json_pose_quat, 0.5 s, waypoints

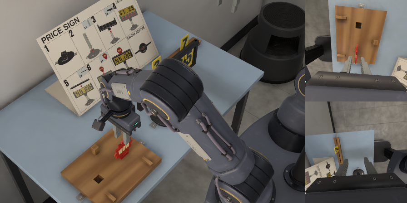R 450 -298 292, 0 0 -100, -100 -1 0, 49. L 429 237 125, 0 0 -100, 100 0 0, 26. Base. Camera -99 715 1086, 43 -50 -75, -76 -65 0
{"right": {"position": [0.450, -0.298, 0.292], "rotation": [0.001, 0.709, -0.705, 0.001], "gripper": 0.049}, "left": {"position": [0.429, 0.237, 0.125], "rotation": [0.002, 0.706, 0.708, 0.000], "gripper": 0.026}, "base": [0.000, 0.000, 0.000]}

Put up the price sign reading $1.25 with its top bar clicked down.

{"left": {"position": [0.429, 0.237, 0.073]}}
